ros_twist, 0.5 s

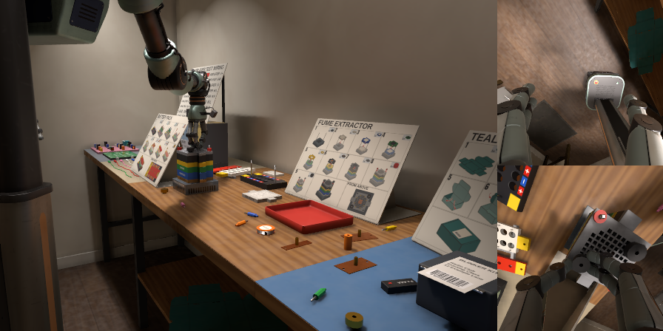R 618 -231 168, 0 0 -100, -96 29 0, 19, tips 0 -19 146, 12 18 147, -12 17 147. L 367 309 222, 0 0 -100, 0 -100 0, 126, tips 0 75 145, 12 -74 147, -12 -74 147. Base. Camera -797 -615 350, 97 13 -18, 14 -99 0

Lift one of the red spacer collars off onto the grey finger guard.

right_twist: {linear: {x: -0.005, y: 0.009, z: 0.058}, angular: {x: 0.00, y: 0.01, z: -0.59}}
right_gripper: {position: 0.018}
right_thumb: {thumb_x: 0.000, thumb_y: 0.002, thumb_z: 0.000}
right_index: {index_x: 0.000, index_y: -0.003, index_z: 0.000}
right_middle: {middle_x: 0.000, middle_y: -0.001, middle_z: 0.000}
left_twist: {linear: {x: 0.000, y: 0.000, z: 0.000}, angular: {x: 0.00, y: 0.00, z: 0.00}}
left_gripper: {position: 0.126}
left_thumb: {thumb_x: 0.000, thumb_y: 0.000, thumb_z: 0.000}
left_index: {index_x: 0.000, index_y: 0.000, index_z: 0.000}
left_middle: {middle_x: 0.000, middle_y: 0.000, middle_z: 0.000}
cmd_vel: {linear: {x: 0.000, y: 0.000}, angular: {z: 0.000}}
